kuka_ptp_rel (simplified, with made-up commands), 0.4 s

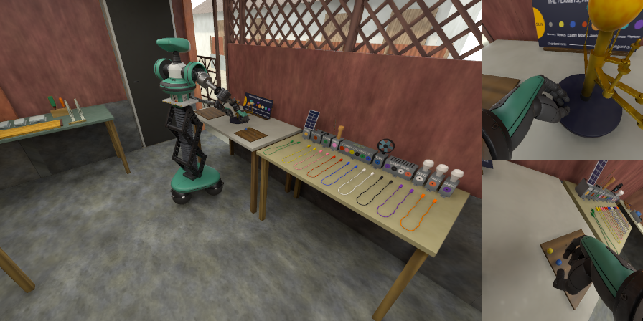R joints -6 67 -28 109 18 -80 113, 334 -447 872, -1 1 -100, 31 -95 -1, 14, tips 17 27 106, 17 67 108, 7 44 74, -10 40 66, -22 40 59. L joints 28 -8 -66 58 -18 -46 106, 454 -199 840, 14 -52 -84, -97 -26 0, 6, tips 15 -36 124, 24 -57 125, 6 -57 125, -10 -41 66, -22 -39 60. Torso joints 412. Base. Camera -1255 -1616 1659, 68 51 -53, 60 -80 -1

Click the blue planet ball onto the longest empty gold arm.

R: PTP_REL {A1 -1.70, A2 0.13, A3 -0.64, A4 -5.66, A5 -0.77, A6 6.64, A7 0.04}
R: GRIP(13.9)
L: GRIP(11.2)
